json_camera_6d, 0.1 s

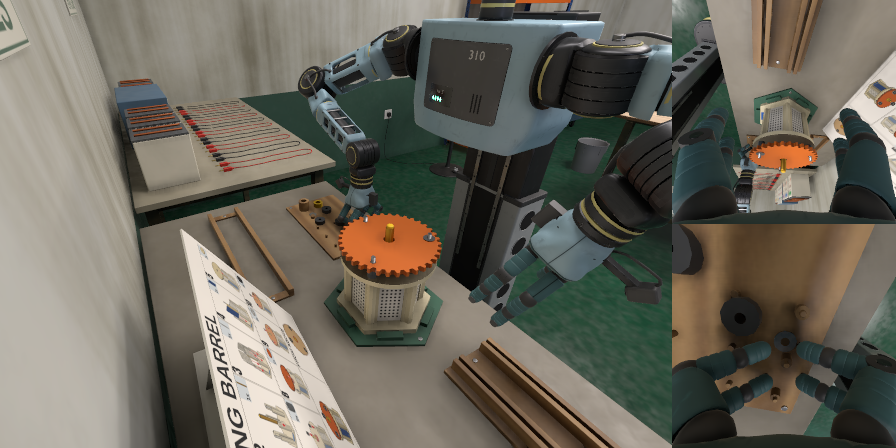R 68 9 972, 0 85 53, 70 -38 60, 21, tips 19 -19 109, 19 19 109, -19 19 109, -19 -19 109. L 246 81 468, -26 59 76, -76 35 -54, 112, tips 19 66 131, 19 -66 131, -19 -66 131, -19 66 131. Base. Camera 538, -1 -84 -54
{"right": {"position": [0.068, 0.009, 0.972], "rotation": [-0.710, -0.373, 0.598, 0.705, -0.379, 0.600], "gripper": 0.021, "thumb": [0.019, -0.019, 0.109], "index": [0.019, 0.019, 0.109], "middle": [-0.019, 0.019, 0.109], "ring": [-0.019, -0.019, 0.109]}, "left": {"position": [0.246, 0.081, 0.468], "rotation": [0.589, 0.725, -0.358, -0.764, 0.354, -0.540], "gripper": 0.112, "thumb": [0.019, 0.066, 0.131], "index": [0.019, -0.066, 0.131], "middle": [-0.019, -0.066, 0.131], "ring": [-0.019, 0.066, 0.131]}, "base": [0.000, 0.000, 0.000]}

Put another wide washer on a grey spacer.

{"right": {"position": [0.068, 0.016, 0.976], "rotation": [-0.710, -0.371, 0.598, 0.704, -0.378, 0.601], "gripper": 0.021, "thumb": [0.019, -0.018, 0.109], "index": [0.019, 0.019, 0.109], "middle": [-0.019, 0.019, 0.109], "ring": [-0.019, -0.019, 0.109]}, "left": {"position": [0.245, 0.081, 0.468], "rotation": [0.589, 0.725, -0.357, -0.764, 0.354, -0.540], "gripper": 0.112, "thumb": [0.019, 0.066, 0.131], "index": [0.019, -0.066, 0.131], "middle": [-0.019, -0.066, 0.131], "ring": [-0.019, 0.066, 0.131]}, "base": [0.000, 0.000, 0.000]}
